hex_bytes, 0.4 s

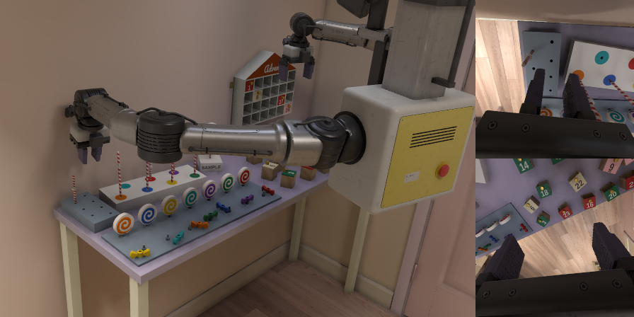R 230 416 1660, 0 100 0, 87 0 50, 94. L -379 591 1268, -13 98 15, 77 0 64, 28. Base. Camera 764, 3 41 91, 100 -7 0

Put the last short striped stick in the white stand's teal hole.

80080080080080080000079A5ED8FC83083068FB3E800800800
